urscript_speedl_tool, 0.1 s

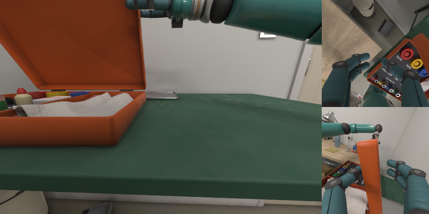R -70 -187 339, -100 3 -5, -5 -39 92, 50, tips 0 -34 145, 12 33 147, -12 33 147. L -549 -87 291, 0 100 -1, 79 1 62, 25, tips 0 22 145, 12 -20 147, -12 -20 147. Base. Head 12 14. Camera 982, 0 25 97, 100 0 0

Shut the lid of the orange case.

speedl(in_tool([0.000, -0.054, 0.003, 0.13, 0.04, -0.20]), a=5) # right
rq_move(154) # right
set_thumb([0.000, 0.000, 0.000]) # right
set_index([0.000, 0.000, 0.000]) # right
set_middle([0.000, 0.000, 0.000]) # right
speedl(in_tool([0.000, 0.000, 0.000, 0.00, 0.00, 0.00]), a=5) # left
rq_move(205) # left
set_thumb([0.000, 0.000, 0.000]) # left
set_index([0.000, 0.000, 0.000]) # left
set_middle([0.000, 0.000, 0.000]) # left
set_base([0.000, 0.000, 0.00])
set_head([0.00, 0.00])
